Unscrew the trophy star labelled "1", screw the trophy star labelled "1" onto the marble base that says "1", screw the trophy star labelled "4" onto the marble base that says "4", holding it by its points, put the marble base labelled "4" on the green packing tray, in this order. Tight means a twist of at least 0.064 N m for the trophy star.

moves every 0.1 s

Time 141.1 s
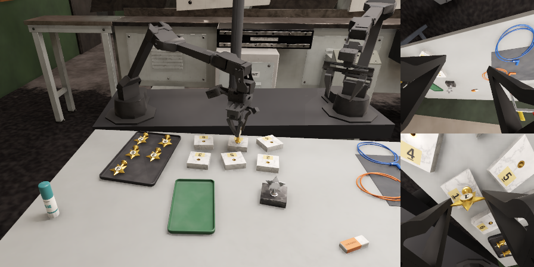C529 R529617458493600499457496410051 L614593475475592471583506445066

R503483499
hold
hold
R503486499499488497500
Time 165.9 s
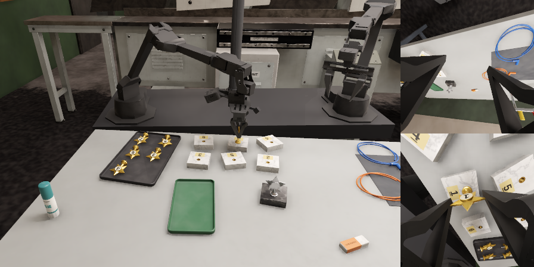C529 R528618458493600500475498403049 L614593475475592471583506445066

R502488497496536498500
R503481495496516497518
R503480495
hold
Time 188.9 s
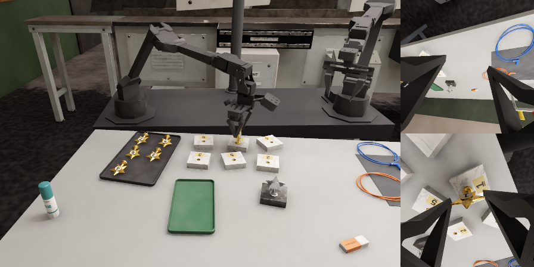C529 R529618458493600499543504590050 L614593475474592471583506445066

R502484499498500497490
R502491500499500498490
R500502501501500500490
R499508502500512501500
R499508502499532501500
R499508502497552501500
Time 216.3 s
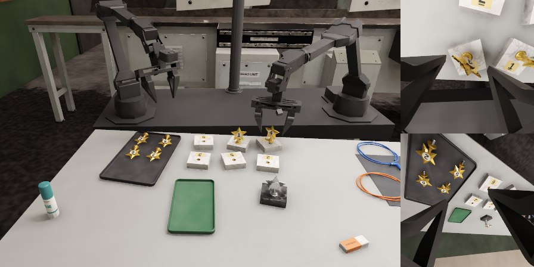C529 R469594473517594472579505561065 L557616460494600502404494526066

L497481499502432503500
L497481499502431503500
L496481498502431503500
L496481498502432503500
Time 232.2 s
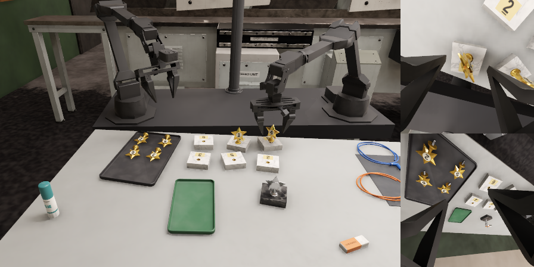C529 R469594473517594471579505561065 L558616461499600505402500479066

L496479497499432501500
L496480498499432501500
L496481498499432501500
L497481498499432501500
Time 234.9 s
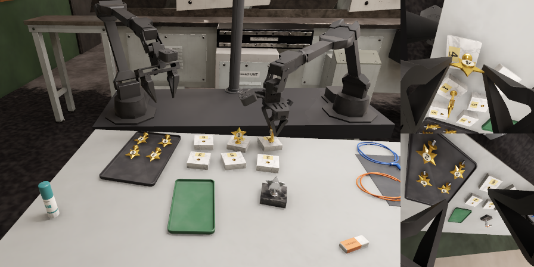C529 R469594474517594471579505561065 L558616460499600504503504400049

L503507503501568502500
L503506502501568502500
L503506502501568502500
L503506502501568502500
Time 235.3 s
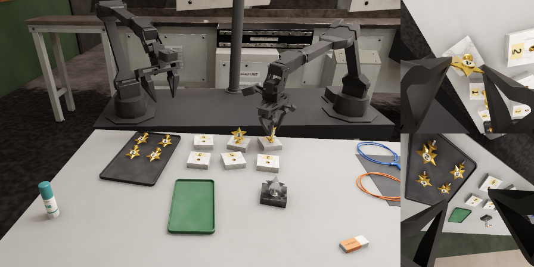C529 R469594474517594471579505561065 L558616461499600505431503427048

L503506502501567502500
L502506502501567502500
L502506501501567502500
L502506501501568502500
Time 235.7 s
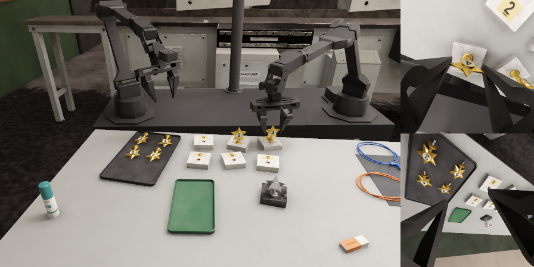C529 R469594474517594471579505561065 L558616461499600505400500496048

L502506501501568502500
L502506501501568503500
L500499500500556503500
L497487499498536505500
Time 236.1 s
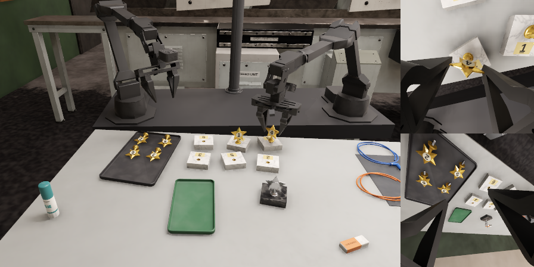C529 R469594474517594471579505561065 L558616461500600505422497562048

L495481498497516505518
L495480498
hold
hold
L495480498497488504500
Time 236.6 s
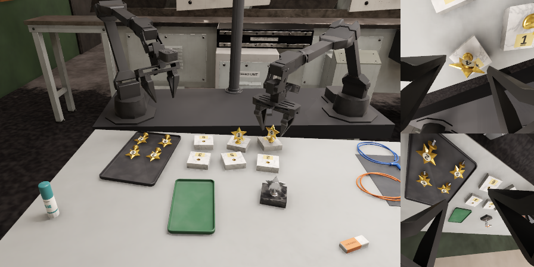C529 R469594474517594471579505561065 L558616461499600505427496568066

L495480497498466503500
L495480497499446503500
L496481497499436502500
L496481497499433502500
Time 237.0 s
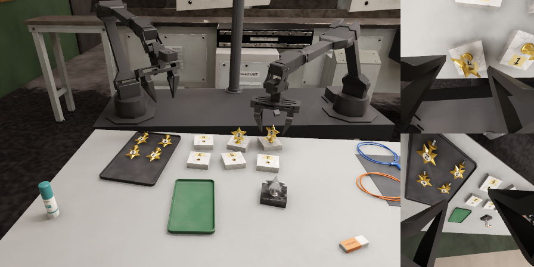C529 R469594474517594471579505561065 L558616461499600505404498526066

L496481497499432501500
L496482497499431501500
L496482497499431501500
L496482497499431501500
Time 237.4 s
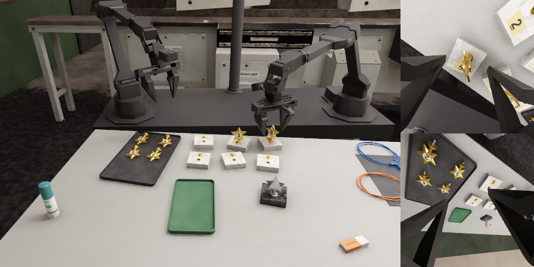C529 R469594474517594471579505561065 L558616461499600505409501459066

L497482497499432501500
L497482497499432501500
L497482497499432501500
L497482497499432501500
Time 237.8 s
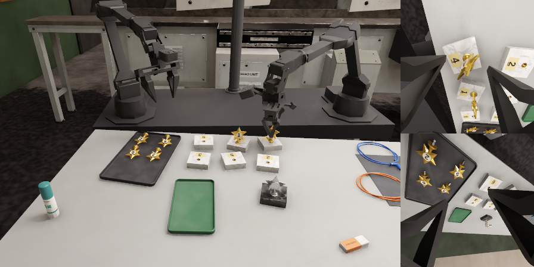C529 R469594474517594471579505561065 L558616461499600505474504404066

L497482497499432501500
L497482497499432501500
L497482497499431501500
L496482497499443502500
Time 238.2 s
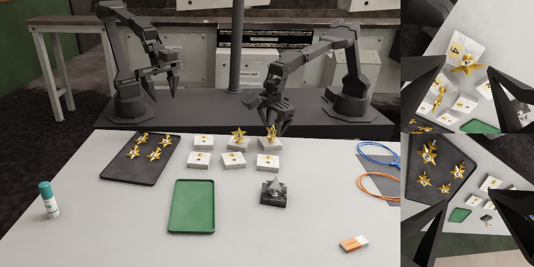C529 R469594474517594471579505561065 L558616461499600505550505413066

L496482497498464502500
hold
hold
L497483498
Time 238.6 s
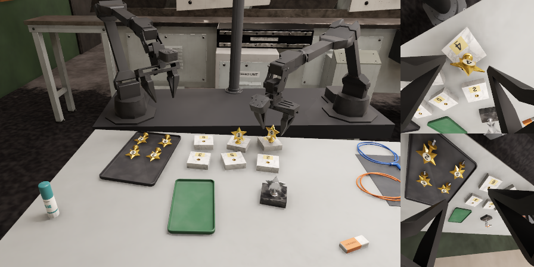C529 R469594474517594471579505561065 L558616460499600505574504433066

L497483498
hold
hold
L497483498498500503460
L497483498498500503460
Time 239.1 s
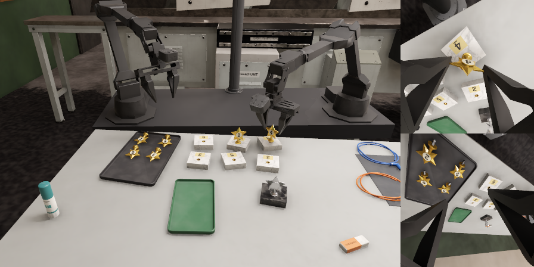C529 R469594474517594471579505561065 L558616460499600505574504433050

L497483498498500504460
L496483498497500504490
L498490499498500502490
L500502500500500500490
L502508501501512499500
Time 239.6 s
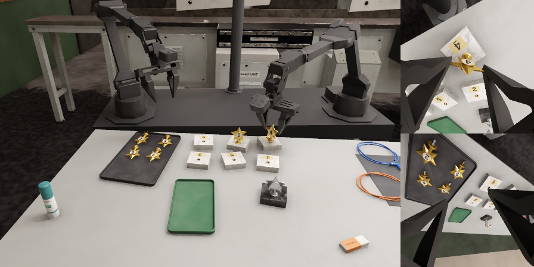C529 R469594474517594471579505561065 L558616461499600505574504433049

L503509501501534500500
L503509501501554501500
L504508501501565501500
L504507501501568502500
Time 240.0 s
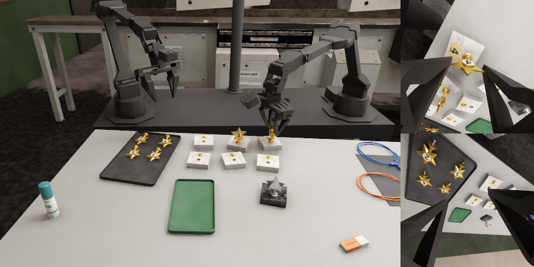C529 R469594474517594471579505561065 L558616461499600505524505403049

L504507501501569502500
L504507501501568502500
L504507501501568502500
L504507500501568502500
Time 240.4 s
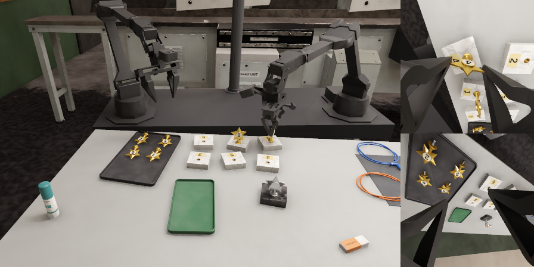C529 R469594474517594471579505561065 L558616461499600505448504414049

L504508500500568502500
L504508500500568502500
L503508500500568502500
L503507499500568502500
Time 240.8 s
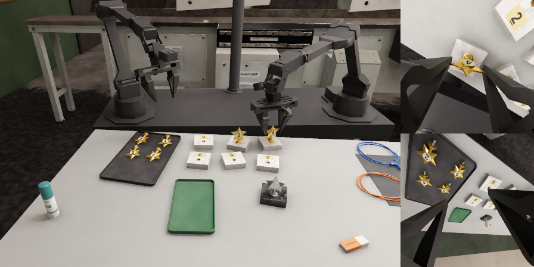C529 R469594474517594471579505561065 L558616461499600505403501476049

L503507499500568502500
L503506499500568503500
L502506499501569503500
L501499499499557503500
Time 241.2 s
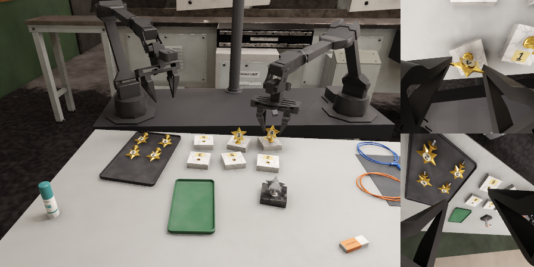C529 R469594474517594471579505561065 L558616461500600505410497543048

L498487498497536505500
L496481497497516505518
L496481497497505505500
hold
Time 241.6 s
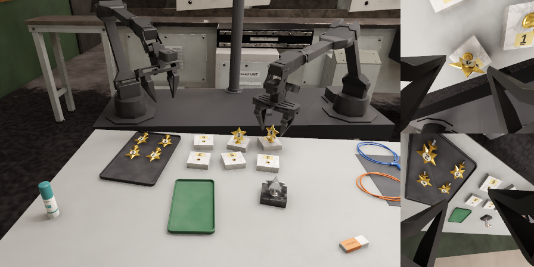C529 R469594474517594471579505561065 L558616461499600505428496569066

hold
L497480497497488504500
L497480498498466503500
L497480498499446502500
L497480498499435501500
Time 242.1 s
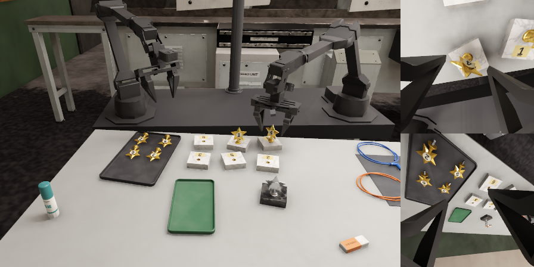C529 R469594474517594471579505561065 L558616461499600505415497553066

L497480498499432501500
L497480497499432501500
L497480497499432501500
L497480497499432501500
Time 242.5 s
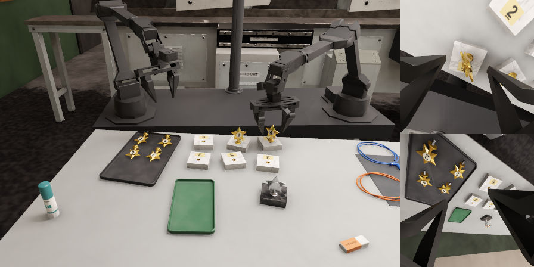C529 R469594474517594471579505561065 L558616461499600505405501469066

L497480497499432501500
L497480497499432501500
L497480497499432501500
L497481497499432501500
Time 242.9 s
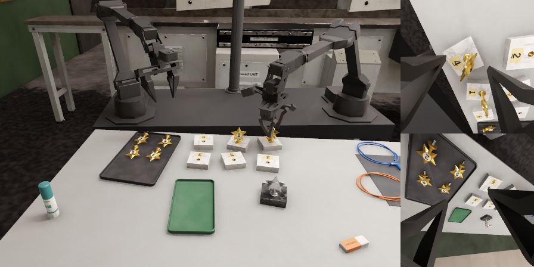C529 R469594474517594471579505561065 L558616461499600505455504411066

L497481496499432501500
L496481496499431501500
L497481496499431501500
L497482496499432501500
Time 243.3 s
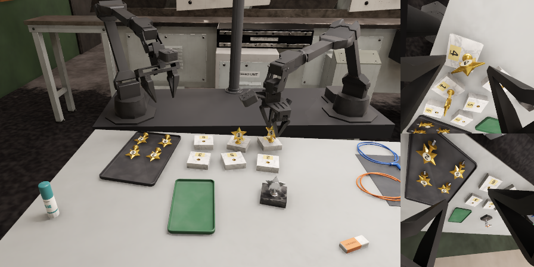C529 R469594474517594471579505561065 L558616461499600505521505402066

L497483496499444502500
L497483496498465502500
L497483496498483503500
hold
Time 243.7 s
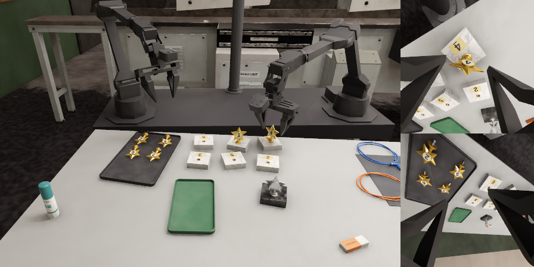C529 R469594474517594471579505561065 L558616461499600505572504431066

hold
L497483497
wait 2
L497483497497500504460
L497483497497500504460
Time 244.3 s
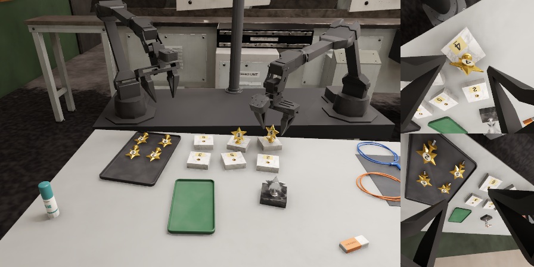C529 R469594474517594471579505561065 L558616461499600505573504432058

L497483497497500504460
L498483497498500503490
L500489499499500502490
L503500501500500499490
L504505501501512499500
L504506501501534500500
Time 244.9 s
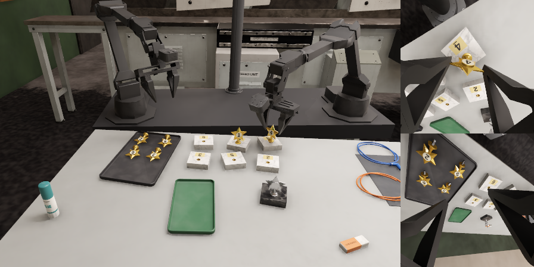C529 R469594474517594471579505561065 L558616460499600505569504428050

L504506501501554501500
L504507501501565501500
L504507501501567501500
L504507501501568502500
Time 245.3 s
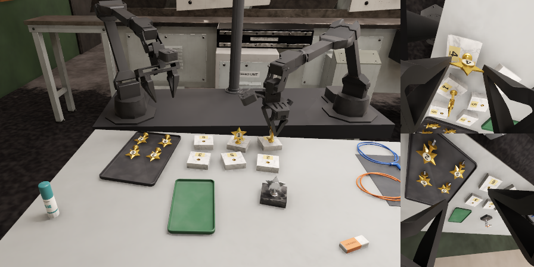C529 R469594474517594471579505561065 L558616460499600505504505400050

L504507501501568502500
L504507501501568502500
L503506501501568502500
L503506501500568502500
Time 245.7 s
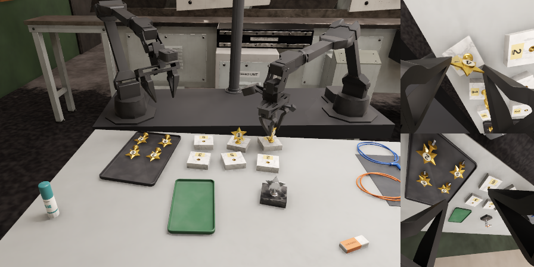C529 R469594474517594471579505561065 L558616461499600505439503421049

L503506501500568502500
L503506501500568502500
L503506500501568502500
L503506500501568502500
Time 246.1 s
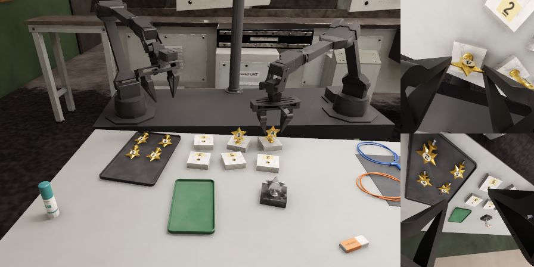C529 R469594474517594471579505561065 L558616461499600505400499496049

L502506500501568502500
L502507501501568502500
L500500500499556503500
L498488499497536504500
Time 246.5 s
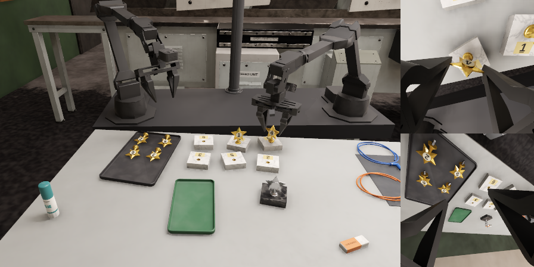C529 R469593474517594471579505561065 L558616461499600505422496563049

L496482499497516505517
L496481499
hold
L497481499497501504500
L497481499497489504500
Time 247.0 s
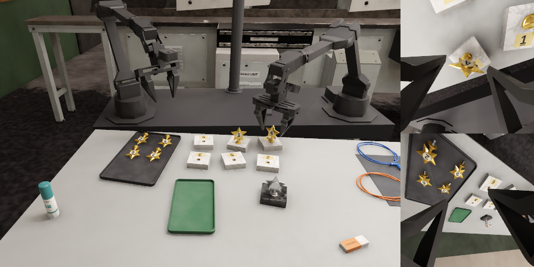C529 R469593474517594471579505561065 L558616461499600505427496569066

L497481499498467503500
L497481499499446502500
L497480499499435501500
L497480499499432501500
